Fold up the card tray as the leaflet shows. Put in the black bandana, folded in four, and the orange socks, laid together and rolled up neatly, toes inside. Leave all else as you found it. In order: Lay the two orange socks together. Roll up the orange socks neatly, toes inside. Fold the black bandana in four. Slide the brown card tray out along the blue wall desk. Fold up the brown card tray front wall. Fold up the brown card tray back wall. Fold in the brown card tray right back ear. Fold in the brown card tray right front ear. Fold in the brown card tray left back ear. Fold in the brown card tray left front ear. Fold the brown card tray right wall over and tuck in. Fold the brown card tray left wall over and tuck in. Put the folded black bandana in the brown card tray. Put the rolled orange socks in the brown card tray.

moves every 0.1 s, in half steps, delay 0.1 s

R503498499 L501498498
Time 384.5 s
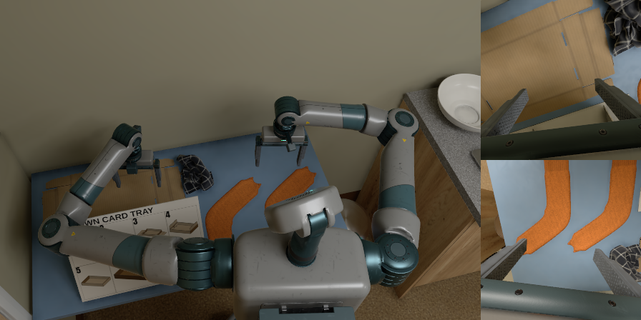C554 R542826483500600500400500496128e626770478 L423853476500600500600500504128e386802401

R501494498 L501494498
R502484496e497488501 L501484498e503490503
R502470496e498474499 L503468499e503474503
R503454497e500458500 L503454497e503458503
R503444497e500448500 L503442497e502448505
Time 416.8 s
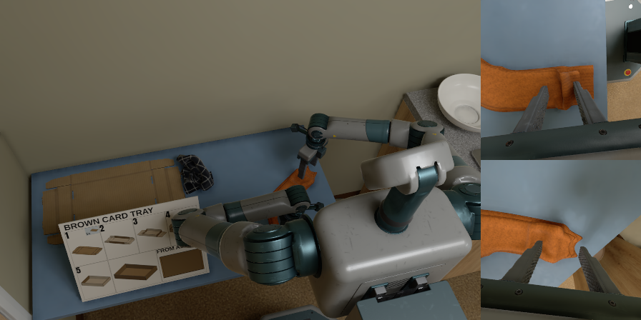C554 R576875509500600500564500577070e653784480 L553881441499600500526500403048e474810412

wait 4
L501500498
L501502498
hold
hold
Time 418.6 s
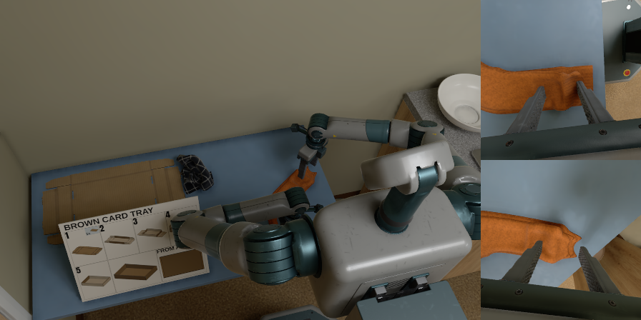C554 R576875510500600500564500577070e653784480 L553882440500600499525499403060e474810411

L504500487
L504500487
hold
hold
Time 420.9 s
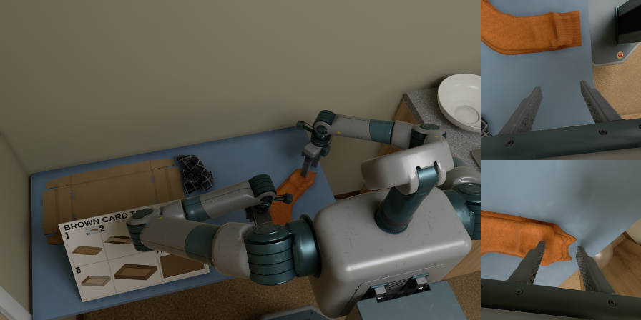C554 R578880512494599492564510576060e654786479 L523856434500600500525500403074e445791400

R501508498 L440492484
R501506498 L454496487
L471498491
hold
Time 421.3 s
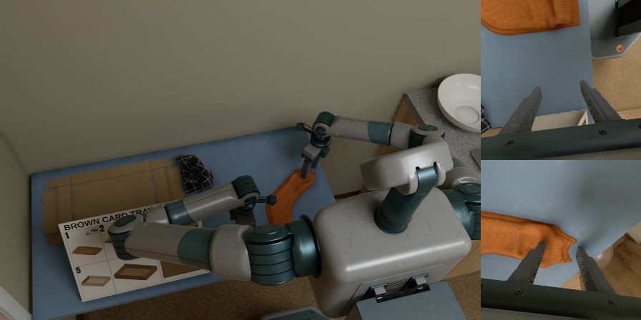C554 R578882512494599492564510576060e654787478 L511854431501600500525499403074e436784391

hold
hold
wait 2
R501500498
R501502498
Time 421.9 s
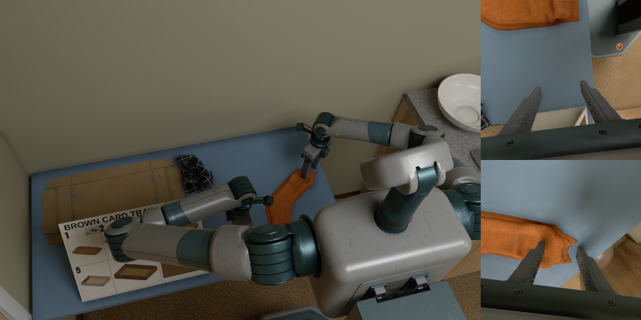C554 R578882512494599492564510576060e653787478 L510854431500600499525499403074e436784390

R501506498
R503506499
R501498498
R503498499
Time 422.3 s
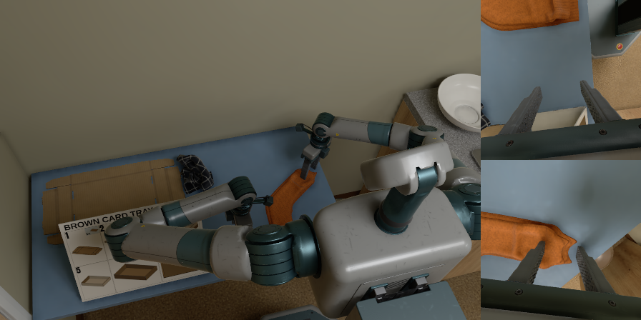C554 R578882512494600492564510576060e653787478 L510854431500600499525499403074e436784390

hold
hold
hold
hold
R501502498497500501500
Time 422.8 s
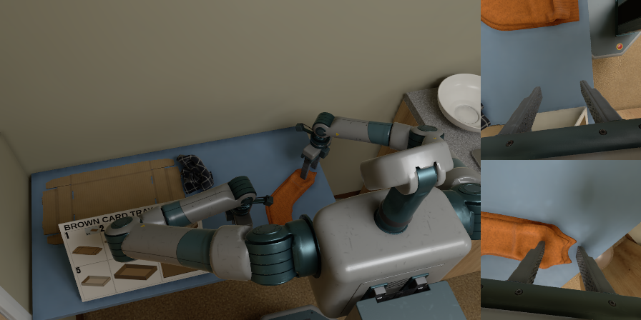C554 R578882512494599492564510576060e653787478 L510854431500600499525499403074e436784390

R499504497497500503500
hold
hold
hold
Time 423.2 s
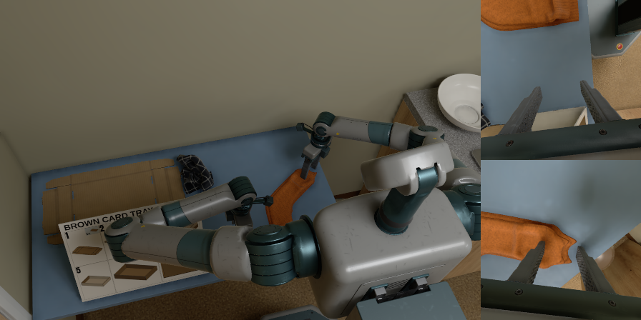C554 R578882512493599491564511576060e653787478 L510854431500600500525499403074e436784390

R496506492497498503490
R495504490496498505500
R494504487
R495504490
R495504490497500503500
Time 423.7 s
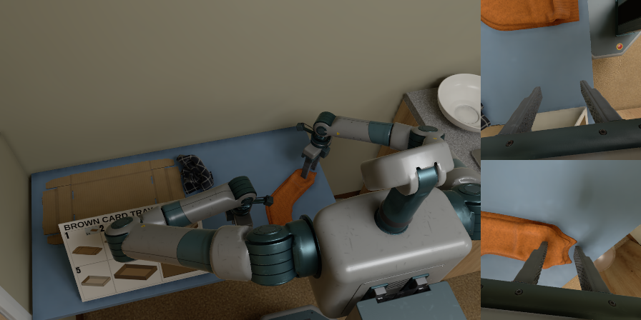C554 R578882512492599491564512576051e654787478 L510854431500600499525499403074e436784390

hold
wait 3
R492504487494500504489
R490504484494500506500
R489504484
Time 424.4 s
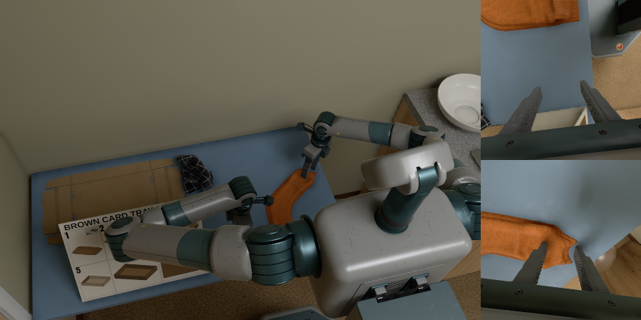C554 R578882512491599490564514576040e654787478 L510854431500600499525499403074e436784390

hold
hold
R495504490497498503500
hold
hold
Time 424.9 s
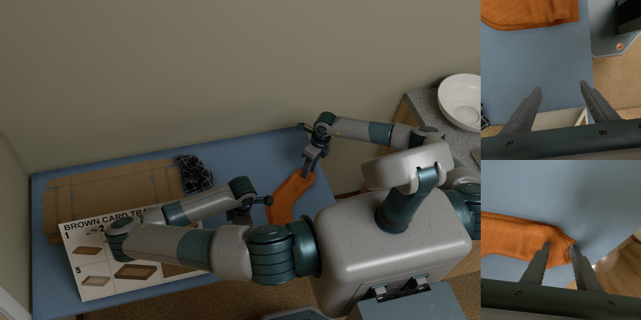C554 R577882511490599489563515576041e654788478 L510854431500600499525499403074e436784390

hold
R493504489500500500489
R492504487503500497500
R493500489506500494500
R495500490508500494500
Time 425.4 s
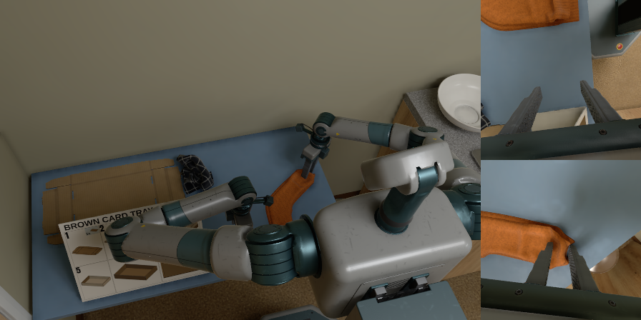C554 R577882510491599489563514576030e653788478 L510854431500600499525499403074e436784390

hold
R501498496
hold
hold
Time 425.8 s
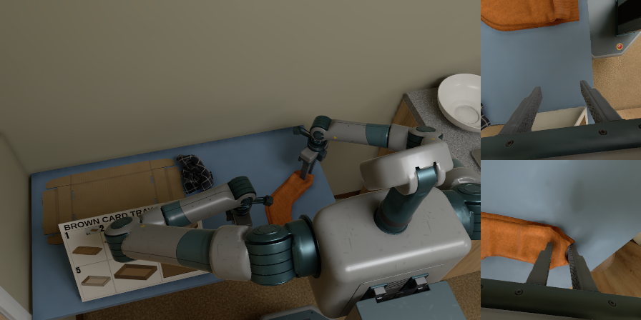C554 R576882509494600493564509577030e652788478 L510854431500600499525499403074e436784390

hold
hold
R503500499
hold
R503500499501500498500
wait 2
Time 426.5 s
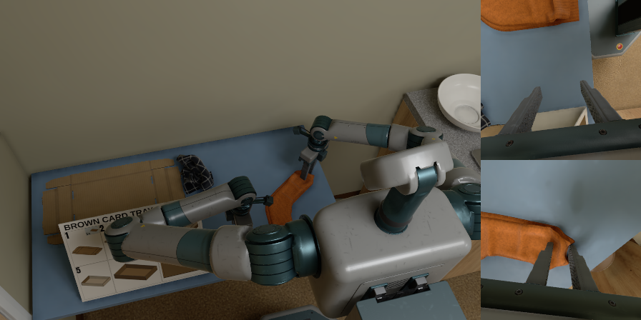C554 R576882509494600493564509577030e652788478 L510854431500600499525499403074e436784390

hold
R503498499506500496500
R503498499511500491500
R501496496520500483500
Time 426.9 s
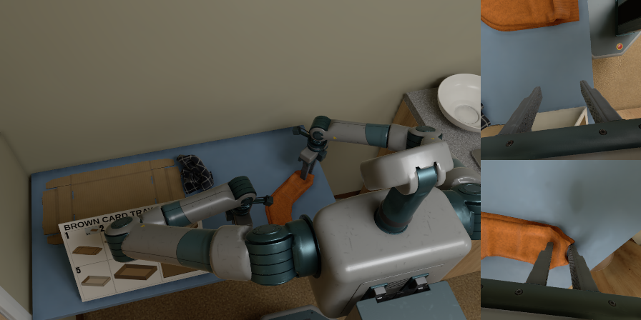C554 R576882509496600496564506577030e652788478 L510854431500600499525499403074e436784390

R501494496526500477500
R501494496532500473500
R501492498535500471500
R501492498535500469500
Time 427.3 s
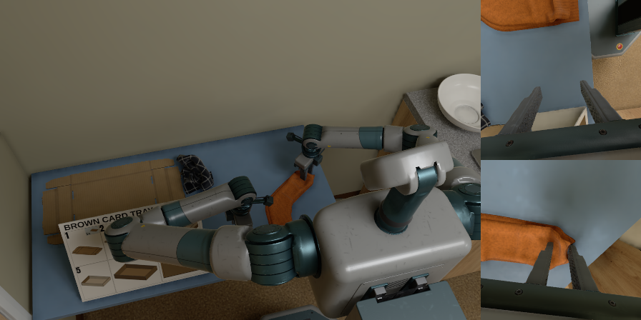C554 R576881509511599513563483576030e647787479 L510854431500600499525499403074e436784390

R501494498533500471500
R501494498529500476500
R501496498523500482500
R503498499514500488500
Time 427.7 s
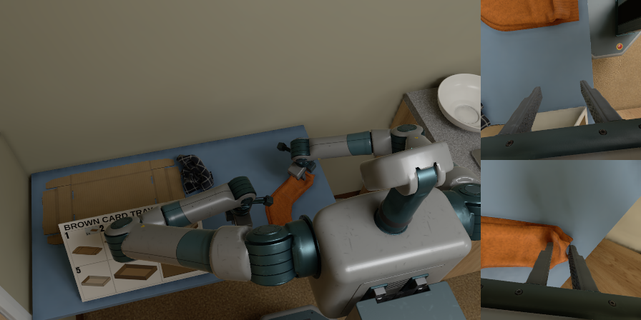C554 R576880509524592530559462571030e639788479 L510854431500600499525499403074e436784390

R503500499506500494500
hold
hold
R504498499494500504500
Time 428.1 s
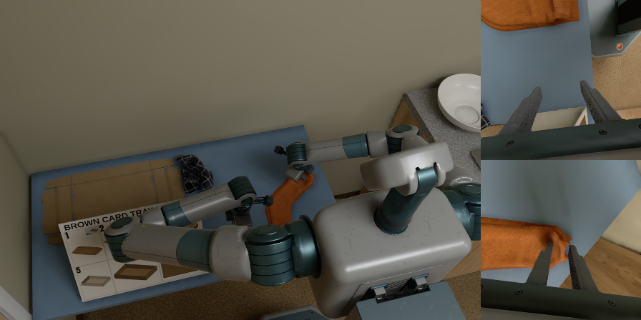C554 R575880509527591532558458570030e637788479 L510854431500600499525499403074e436784390

R507492498491500510500
R509488497486500512500
R508486496486500512500
R503488497
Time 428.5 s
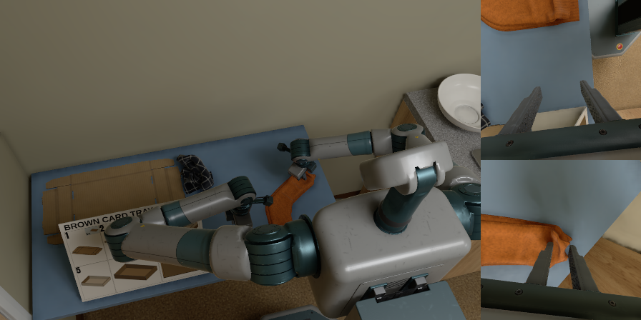C554 R576879509522594527560465572030e640787479 L510854431500600499525499403074e436784390

R503492497494500504500
hold
hold
hold
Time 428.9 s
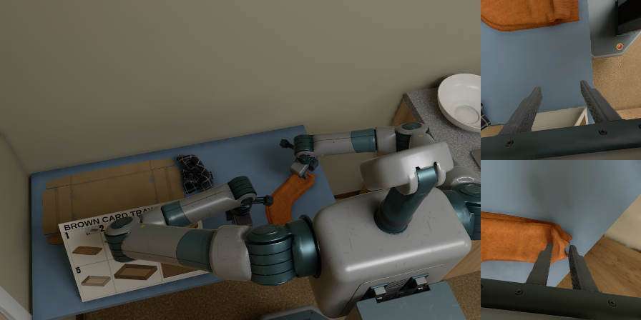C554 R576877508520595523561469573030e643786480 L510854431500600499525499403074e436784390

hold
R503500499496500505528
R503500497491500510500
R506502496482500517500
R506504494474500521500
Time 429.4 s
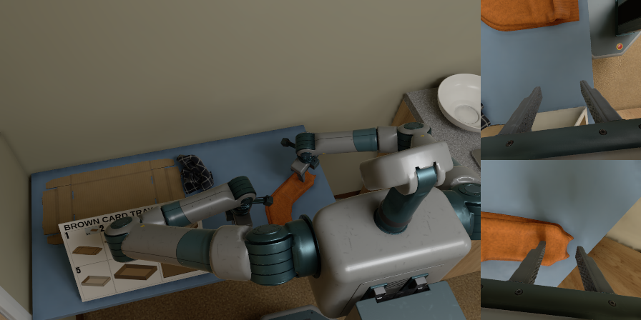C554 R576878508517597520562474574058e644786480 L510854431500600499525499403074e436784390

R504508493470500526500
R501510492470500526500
R498516493475500524500
R497518495482500517500
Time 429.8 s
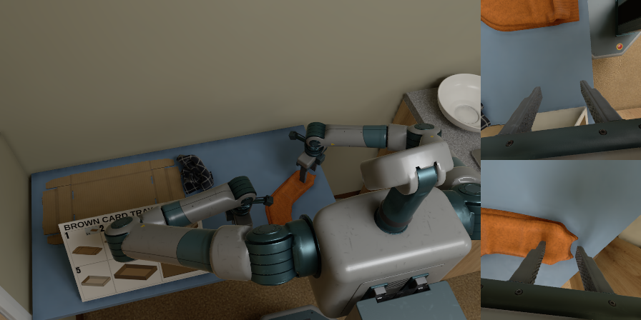C554 R577879507503600503564496577058e651786479 L510854431500600499525499403074e436784390

R499514496
R499506497496500505500
hold
hold
